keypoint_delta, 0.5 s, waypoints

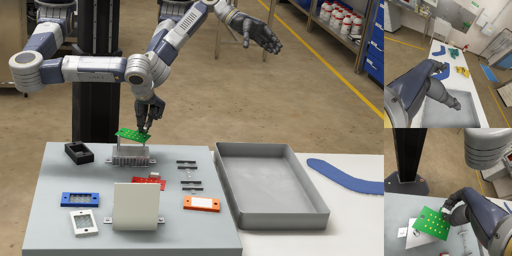R -81 719 1517, -4 100 -6, 36 7 93, 9, tips 15 35 124, 24 58 126, 7 59 126, -10 43 56, -22 42 51. L 265 470 1654, 29 51 -81, -93 -5 -37, 96, tips 15 12 123, 21 -106 124, 4 -106 125, -13 -107 122, -28 -104 102. Base. Camera 815, 4 42 91, 100 -10 0

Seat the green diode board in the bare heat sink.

R500496500502500509496499492t500510497i499494498m499495498r500499500l500500500 L500499500 B501500500
